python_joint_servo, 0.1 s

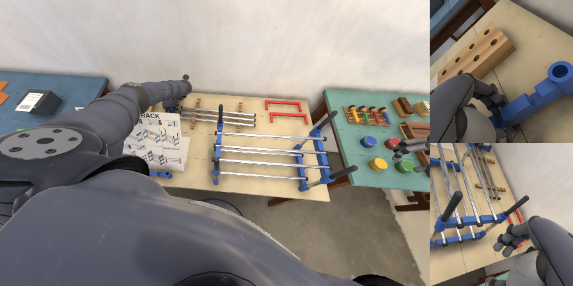R joints 44 79 -41 95 113 -73 -57, 471 -400 342, 0 0 -100, 42 91 0, 36, tips 15 21 124, 24 72 126, 6 72 125, -10 40 66, -21 40 60. L joints 54 33 -89 35 51 -73 126, 542 501 20, 0 0 -100, 29 -96 0, 18, tips 15 -30 124, 24 -63 125, 6 -64 125, -10 -40 66, -21 -39 60. Torso joints 760. Base. Head 25 63. Camera 107 27 751, 41 19 -89, 42 -91 0
right.servo_j([0.770, 1.378, -0.712, 1.657, 1.967, -1.268, -0.989])
right.gripper.move(0.036)
right.move_thumb(0.015, 0.021, 0.124)
right.move_index(0.024, 0.072, 0.126)
right.move_middle(0.006, 0.072, 0.125)
right.move_ring(-0.010, 0.040, 0.066)
right.move_little(-0.021, 0.040, 0.060)
left.servo_j([0.950, 0.574, -1.551, 0.607, 0.896, -1.275, 2.197])
left.gripper.move(0.018)
left.move_thumb(0.015, -0.030, 0.124)
left.move_index(0.024, -0.063, 0.125)
left.move_middle(0.006, -0.064, 0.125)
left.move_ring(-0.010, -0.040, 0.066)
left.move_little(-0.021, -0.039, 0.060)
torso.move(0.760)
base.move(0.000, 0.000, 0.000)
head.move(0.437, 1.100)

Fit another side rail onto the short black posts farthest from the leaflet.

right.move_thumb(0.015, 0.020, 0.124)
right.move_middle(0.005, 0.072, 0.125)
right.move_little(-0.021, 0.040, 0.059)
left.gripper.move(0.001)
left.move_thumb(0.015, -0.034, 0.124)
left.move_index(0.024, -0.059, 0.125)
left.move_middle(0.006, -0.059, 0.125)
left.move_little(-0.021, -0.039, 0.059)
